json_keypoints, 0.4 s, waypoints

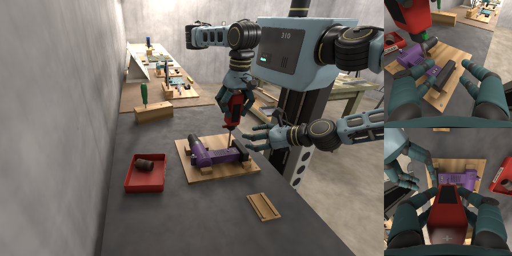R 354 100 219, 0 -2 -100, 99 -16 0, 33, tips 19 -25 129, 19 24 130, -19 24 130, -19 -27 130. L 281 130 118, 29 -85 -44, -94 -34 5, 48, tips 19 32 131, 19 -32 131, -19 -32 131, -19 32 131. Base. Camera 727 577 489, -37 -79 -49, -91 42 1
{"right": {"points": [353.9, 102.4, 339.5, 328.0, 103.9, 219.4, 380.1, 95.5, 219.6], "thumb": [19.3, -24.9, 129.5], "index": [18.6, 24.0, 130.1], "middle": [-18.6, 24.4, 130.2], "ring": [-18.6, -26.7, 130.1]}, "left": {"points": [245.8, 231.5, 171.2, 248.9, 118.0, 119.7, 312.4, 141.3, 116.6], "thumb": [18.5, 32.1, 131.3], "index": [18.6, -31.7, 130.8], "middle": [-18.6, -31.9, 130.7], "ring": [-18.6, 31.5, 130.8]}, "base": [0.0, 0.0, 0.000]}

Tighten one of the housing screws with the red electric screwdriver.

{"right": {"points": [354.7, 102.8, 333.9, 336.0, 103.0, 213.9, 373.3, 96.9, 214.0], "thumb": [18.7, 1.5, 118.4], "index": [18.6, -14.8, 109.3], "middle": [-18.6, -14.7, 109.3], "ring": [-18.6, 13.2, 110.3]}, "left": {"points": [246.6, 231.8, 171.2, 249.8, 118.3, 119.8, 312.9, 141.5, 116.6], "index": [18.6, -31.6, 130.9], "middle": [-18.6, -31.4, 130.8], "ring": [-18.6, 31.8, 130.8]}}
